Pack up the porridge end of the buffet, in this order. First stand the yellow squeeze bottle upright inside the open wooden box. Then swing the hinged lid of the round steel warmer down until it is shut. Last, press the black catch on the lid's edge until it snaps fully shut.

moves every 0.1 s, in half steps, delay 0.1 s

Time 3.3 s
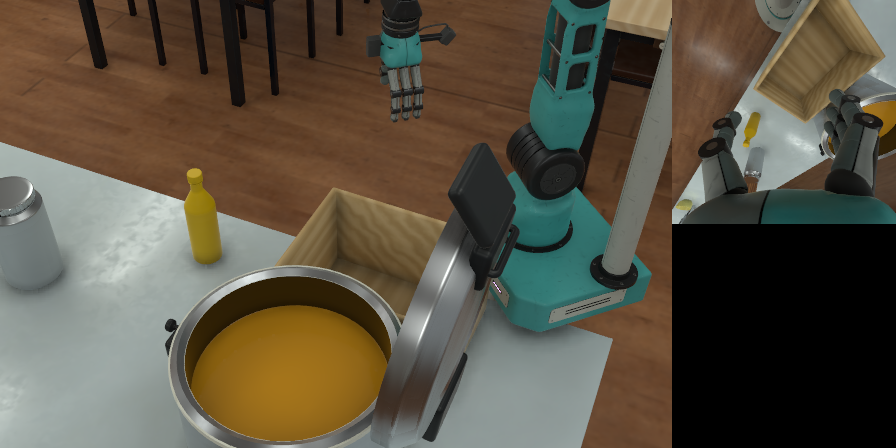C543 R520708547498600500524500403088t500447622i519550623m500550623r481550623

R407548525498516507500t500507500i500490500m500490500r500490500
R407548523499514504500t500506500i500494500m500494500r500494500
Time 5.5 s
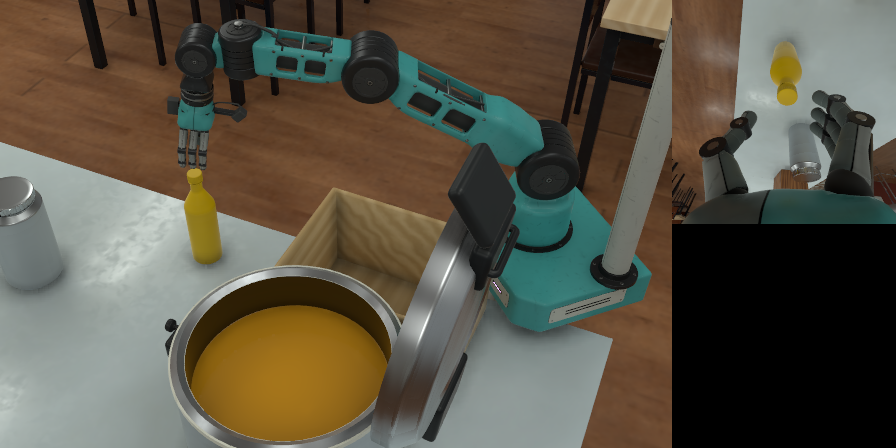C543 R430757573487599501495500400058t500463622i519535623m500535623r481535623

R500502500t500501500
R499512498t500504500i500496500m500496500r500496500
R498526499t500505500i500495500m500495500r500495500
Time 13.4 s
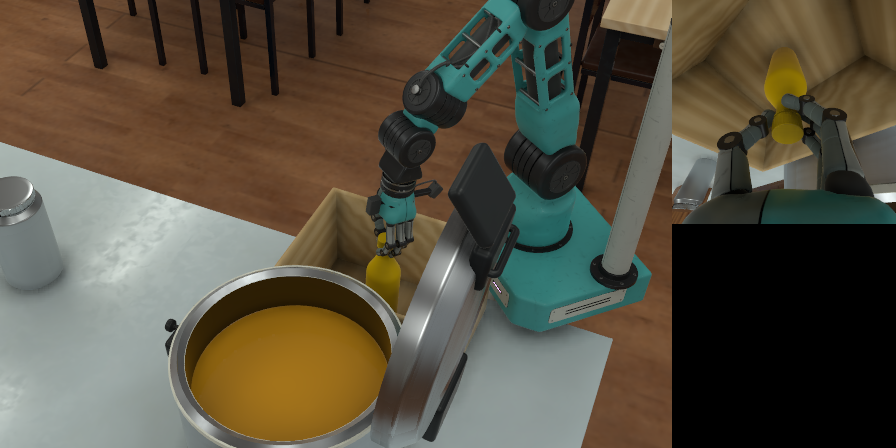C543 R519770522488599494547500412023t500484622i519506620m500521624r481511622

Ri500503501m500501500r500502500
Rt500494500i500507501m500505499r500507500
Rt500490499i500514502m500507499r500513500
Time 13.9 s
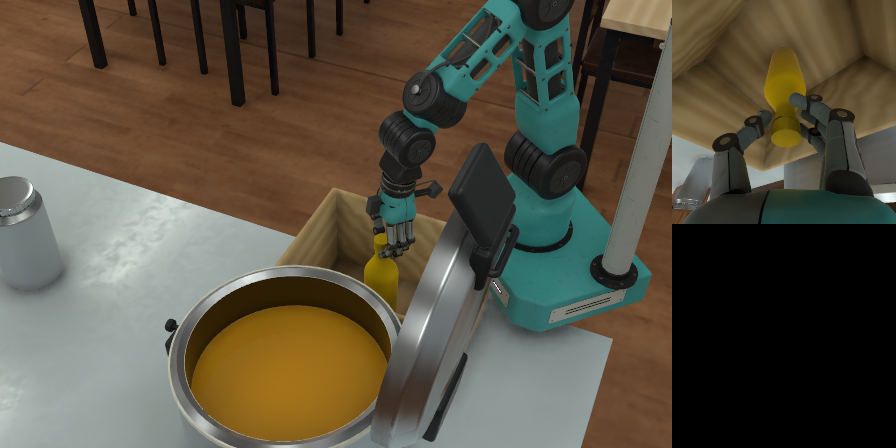C543 R519770522488599494547500412034t500478622i519515621m500526623r481520622

Ri500507501m500499500r500505501
Rt500499500i500504501m500497500r500499501
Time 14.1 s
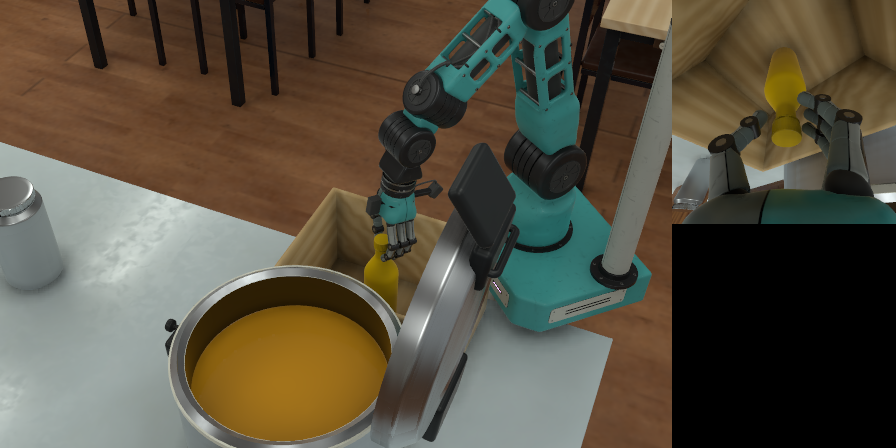C543 R519770522488599494547500412038t500475622i519522622m500527623r481527623

hold
hold
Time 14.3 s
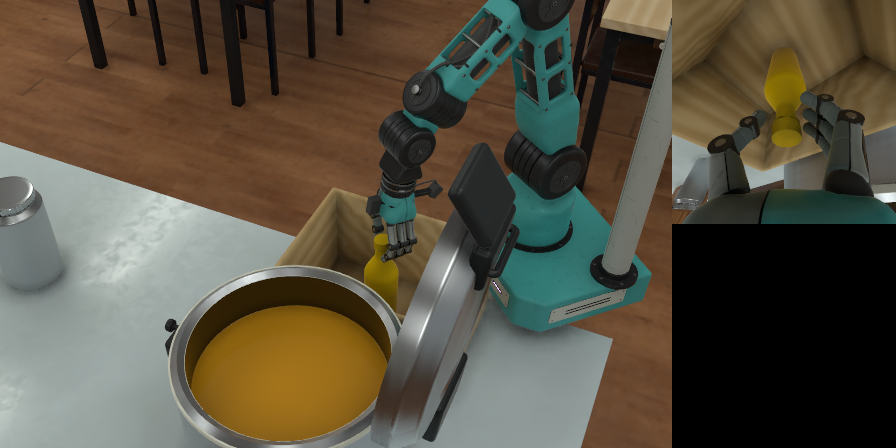C543 R519770522488599494547500412037t500474622i519524623m500526623r481527623

hold
R502486499t500498500i500503500m500502500r500501500
R502470499t500494500i500506500m500505500r500505500
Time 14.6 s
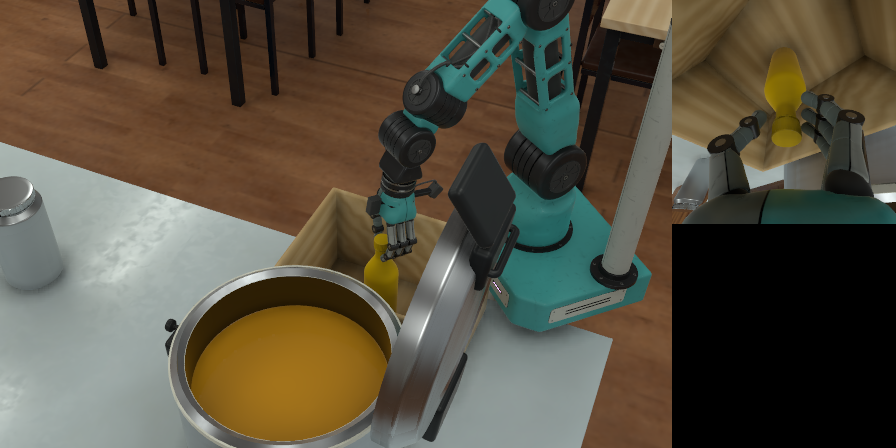C543 R519770522488599494547500412036t500474622i519524623m500525623r481525623

R502450499499498502500t500491500i500509500m500509500r500509500
R503432495497498503500
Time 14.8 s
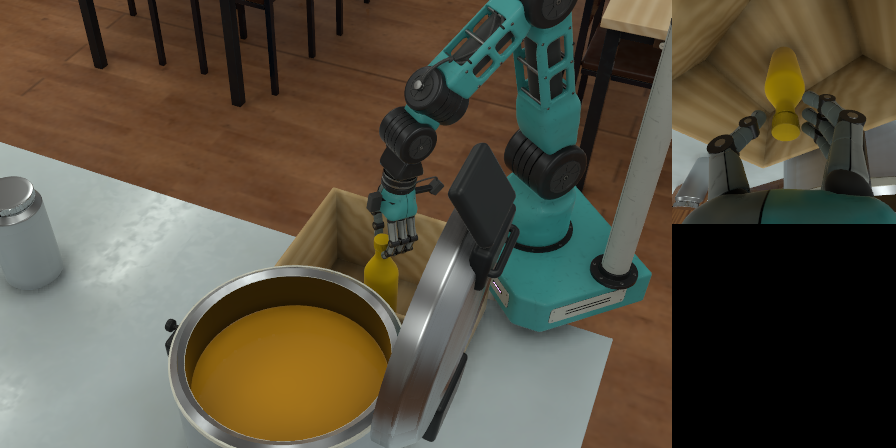C543 R519767522488599494547500412039t500473622i519527623m500526623r481526623

R507414490494500508500
R511402482491500513500
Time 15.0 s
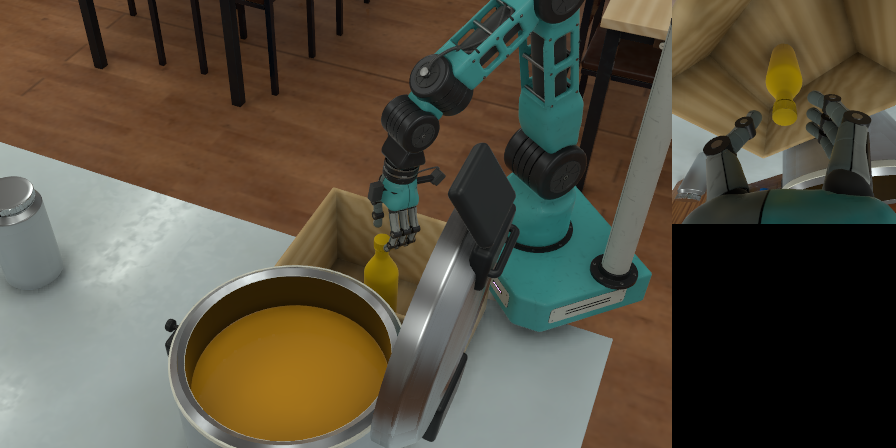C543 R519761521486599492548500412050t500468622i519532623m500532623r481532624

R517398474487500518500
R522402467481500522500
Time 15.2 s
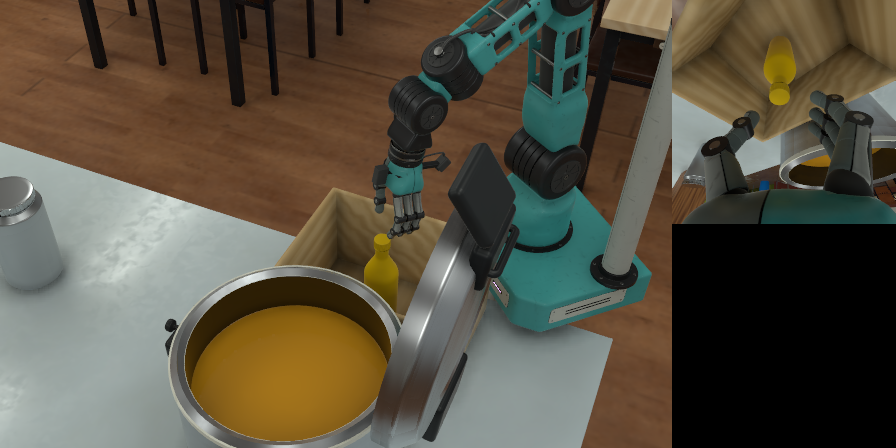C543 R520750519482598490548500412053t500466622i519533623m500533623r481534623

R525404464478500525500
R526406461476500526500
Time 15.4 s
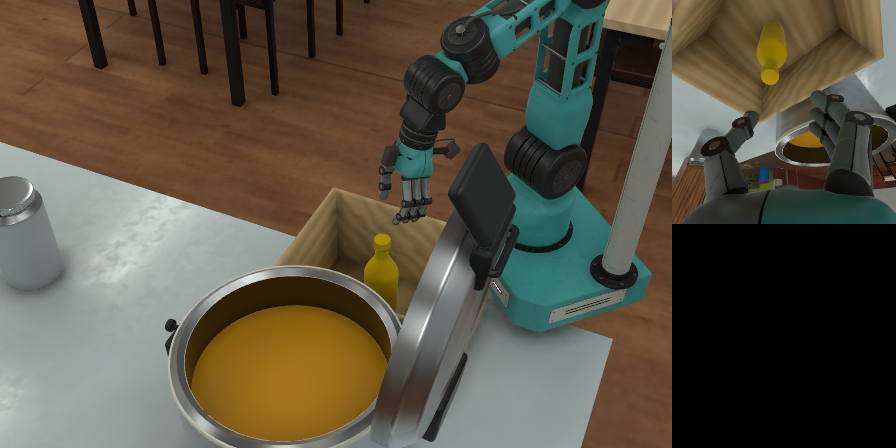C543 R522740516474595484548498412054t500465622i519533623m500534623r481534623

R528406459474498526500
R528408459474498524500
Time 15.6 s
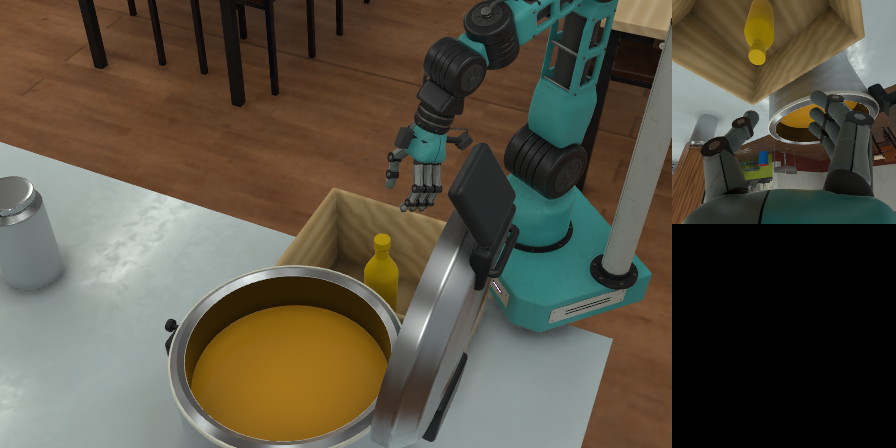C543 R525730511465591476548495413054t500465622i519533623m500534623r481534623

R528410459472498525500
R527414457471498523500
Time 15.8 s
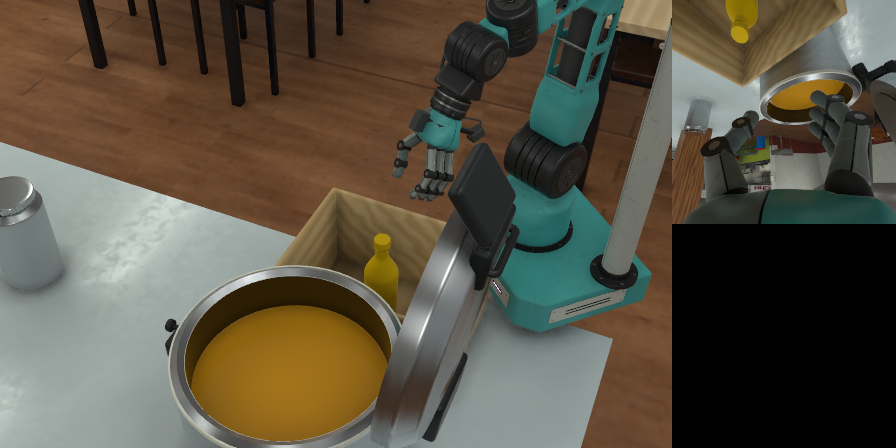C543 R528720507457584467550492414054t500465622i519533623m500534623r481534623

R527416457469498522500
R527418457468496520500
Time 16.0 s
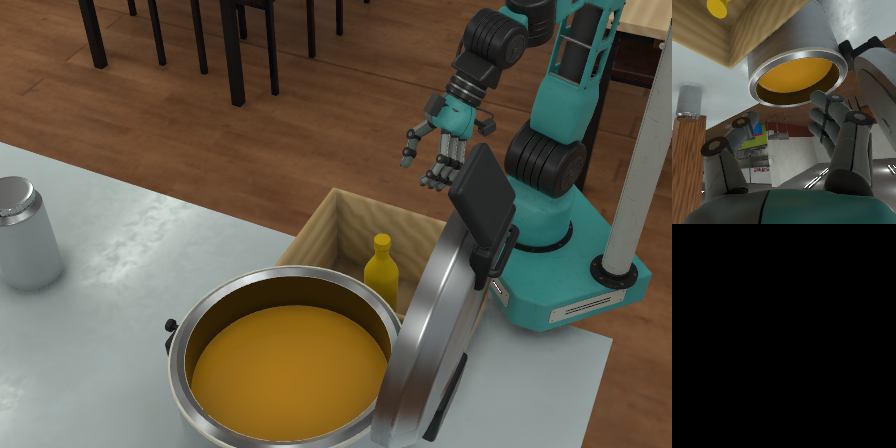C543 R530710502450576459551487415054t500465622i519533623m500534623r481534623

R529420456468496520500
R528424452468496520500
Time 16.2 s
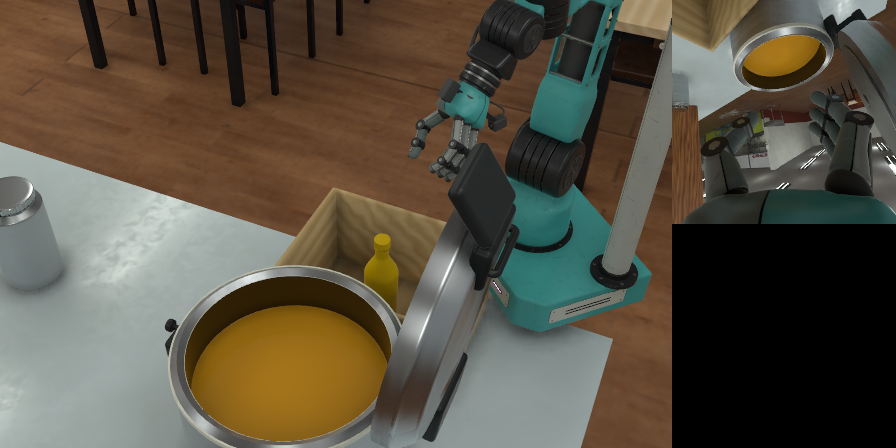C543 R533701497445567450553482417054t500465622i519533623m500534623r481534623

R528428452468494518500
R525430451467494514500
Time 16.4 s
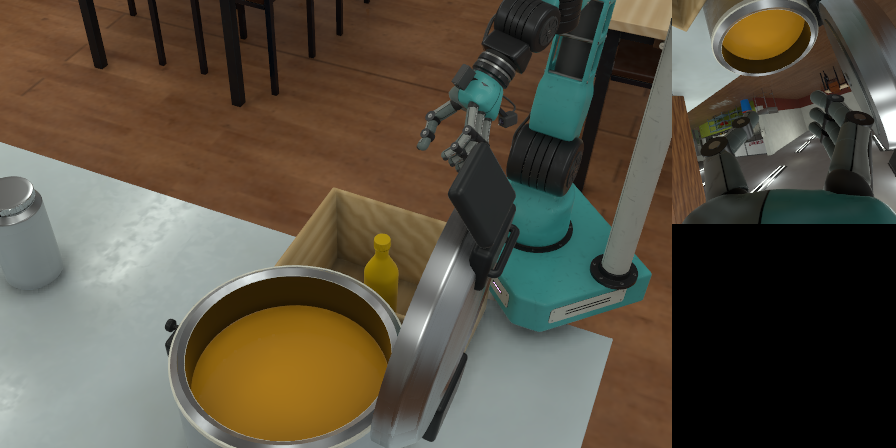C543 R536693492442557442556477420054t500465622i519533623m500534623r481534623

R525434451464494513500
R527440448464492513500
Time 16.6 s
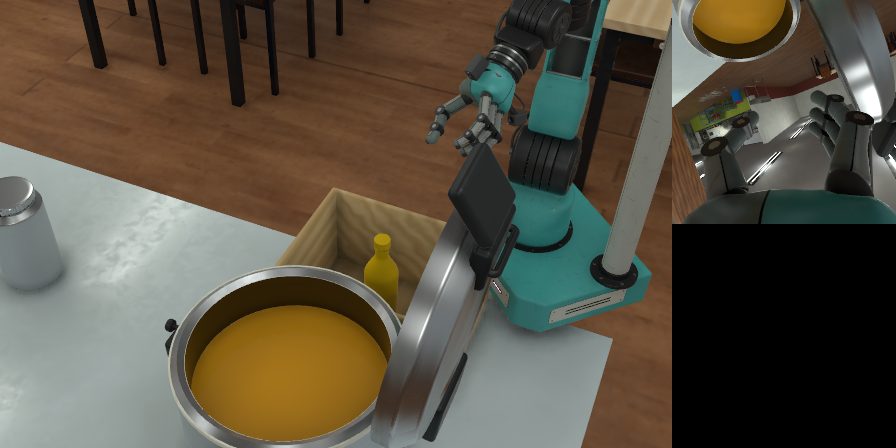C543 R539685487440547435559471425054t500465622i519533623m500534623r481534623

R528444446466490512500
R525448445465490510500
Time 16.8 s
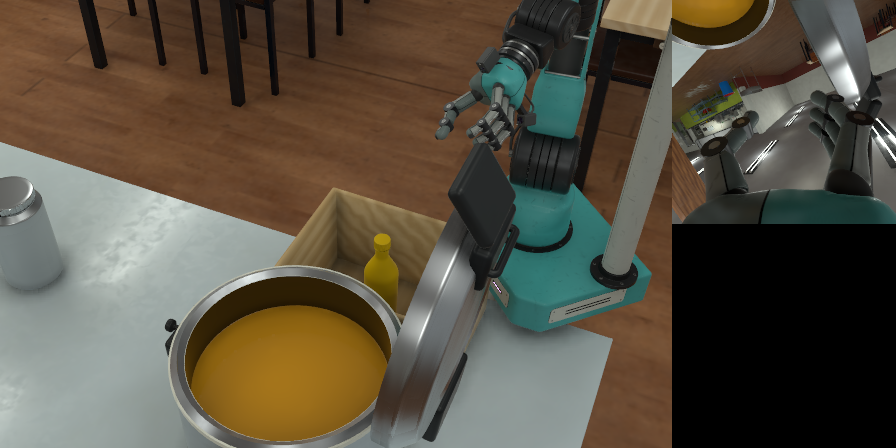C543 R541679481440535428562464431054t500465622i519533623m500534623r481534623

R526450440465490508500
R526450438465490508500
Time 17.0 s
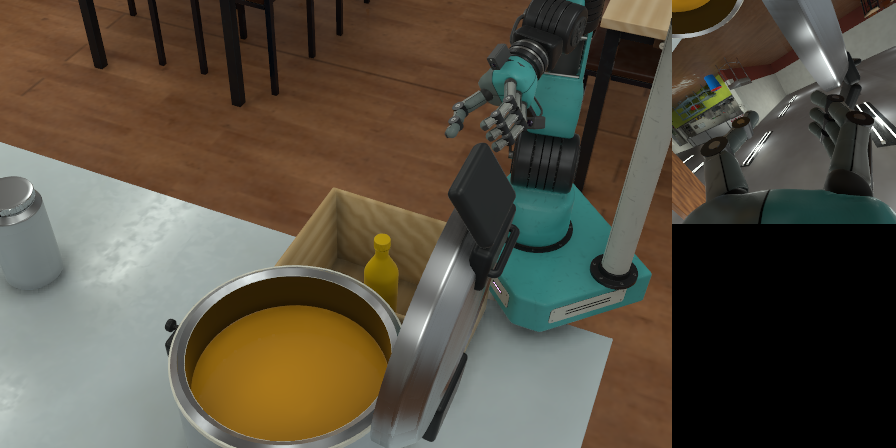C543 R544673475441524422566458437054t500465622i519533623m500534623r481534623

R527450434464490506500
R523448429464490506500
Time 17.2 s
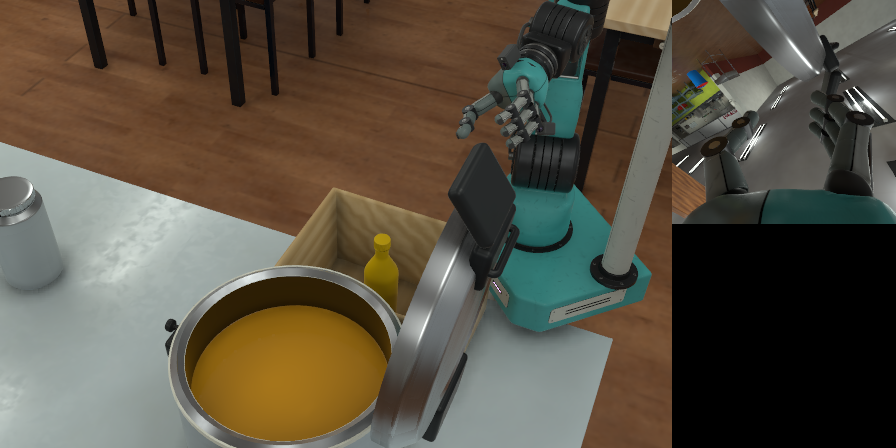C543 R547667468444512418569453445054t500465622i519533623m500534623r481534623

R516452420468492505500
R507460423474494503500
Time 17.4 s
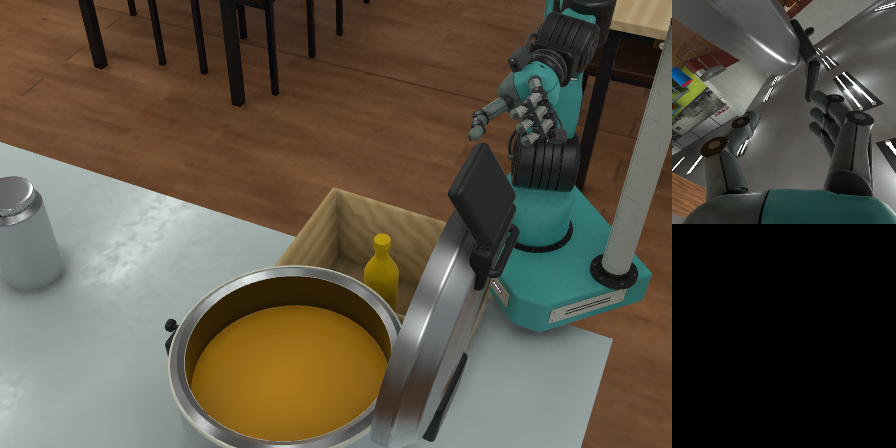C543 R549662461446500416572448454054t500465622i519533623m500534623r481534623

R496472437484494501500
R488484458492496500500
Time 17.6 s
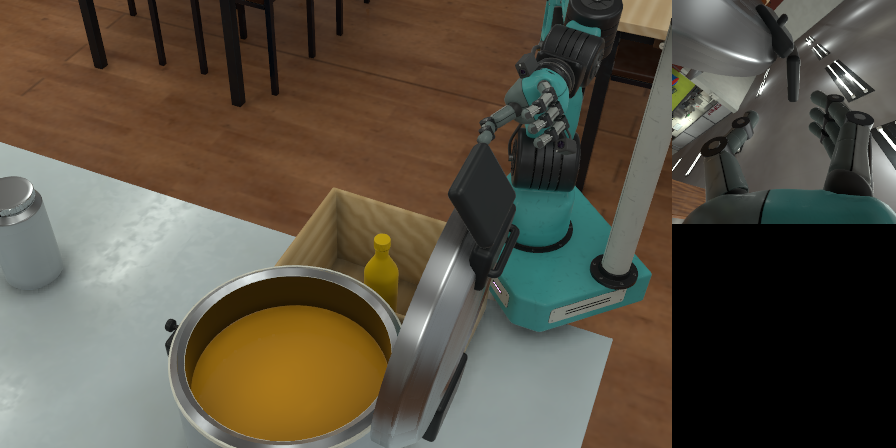C543 R550657452448491415574445461054t500465622i519533623m500534623r481534623

R489494478
hold
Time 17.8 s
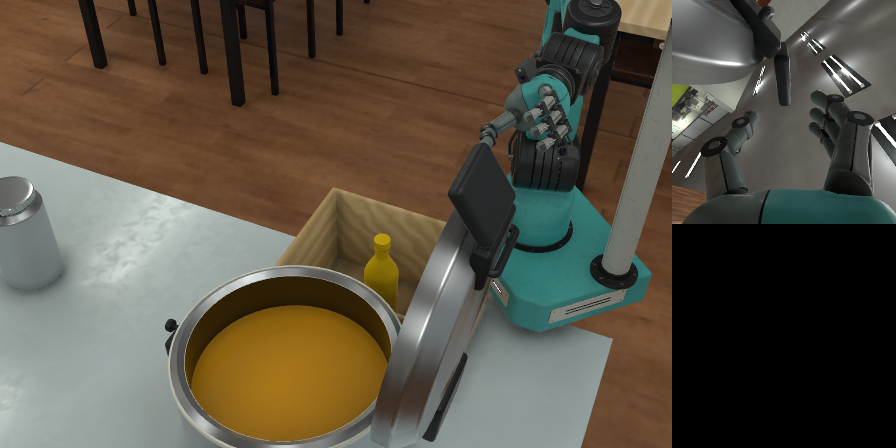C543 R549655447450489414574444464054t500465622i519533623m500534623r481534623

hold
hold
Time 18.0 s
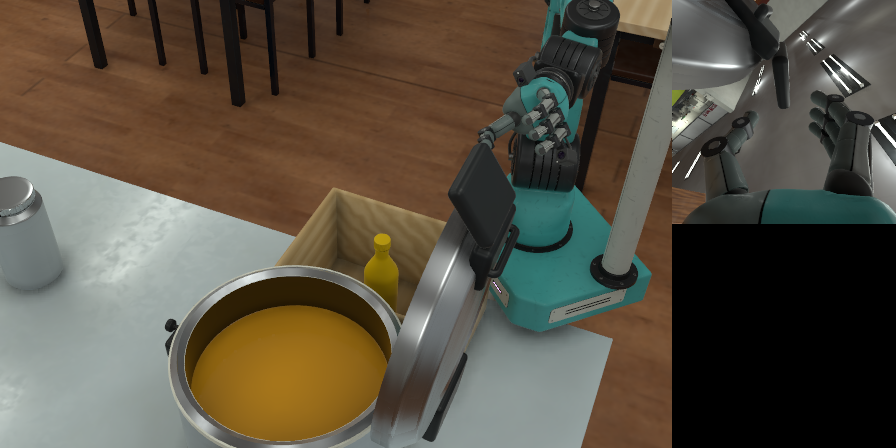C543 R549655446450488414574444464054t500465622i519533623m500534623r481534623

R493500492t500504500i500496500m500497500r500497500
R488498479t500505500i500495500m500495500r500493500
R480496460t500505500i500495500r500495500
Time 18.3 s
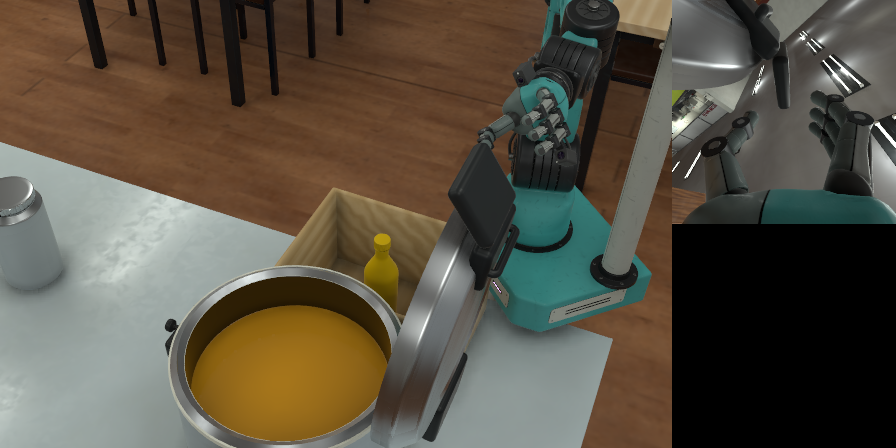C543 R548655446450488414574444464053t500466622i519533623m500533623r481534623

R475492449t500505500i500495500m500495500r500495500
R470496448t500505500i500495500m500495500r500495500
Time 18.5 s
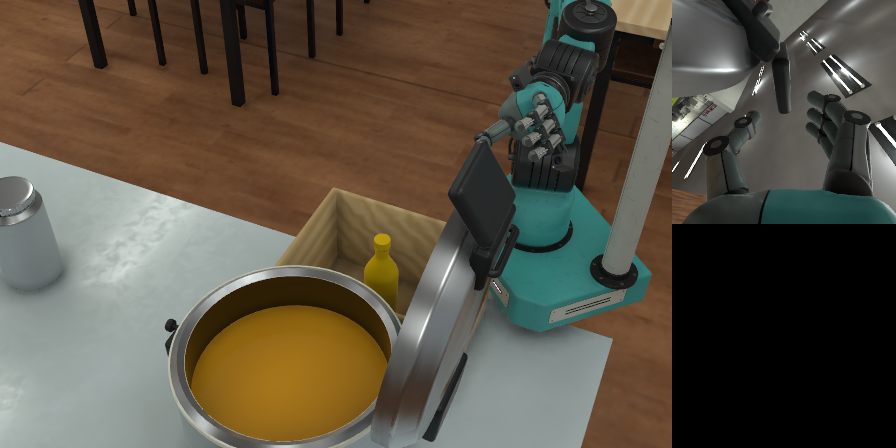C543 R546655442450488414574444464047t500469622i519530623m500530623r481529623

R475494457t500505500i500495500m500495500r500495500
R479494464i500498499m500498499r500498499
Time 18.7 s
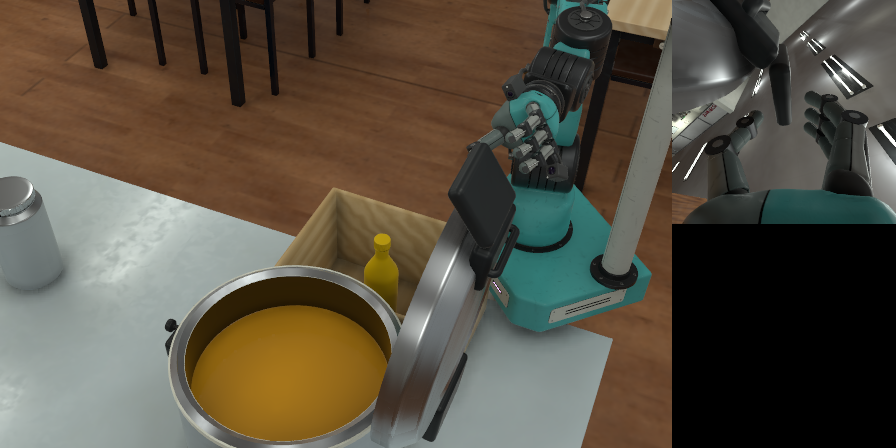C543 R543654437450488414574444464042t500471622i519527623m500528623r481527624

R486496473t500510498i500495499m500495499r500495499
R494498487t500501500i500499500m500499500r500499500
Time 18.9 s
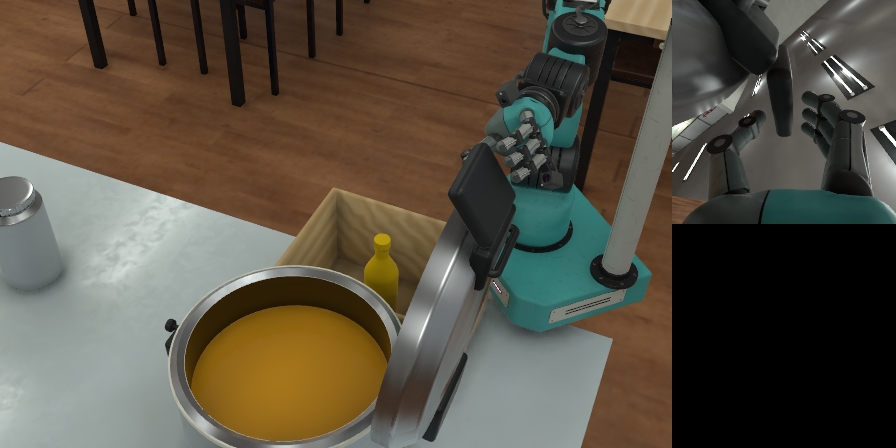C543 R541654433450489414574444464038t500473622i519525623m500525623r481525623

hold
hold
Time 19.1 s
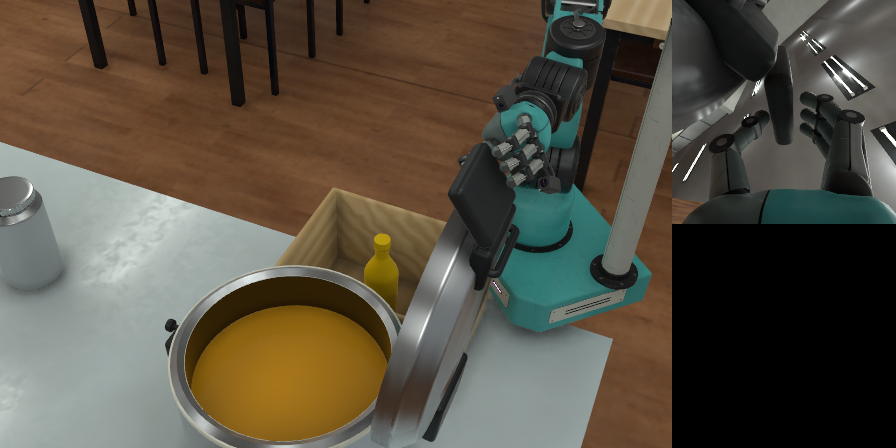C543 R540654431450489414574444464032t500477621i519523623m500523623r481523623

hold
R500500500t500502500i500499500m500498500r500498500
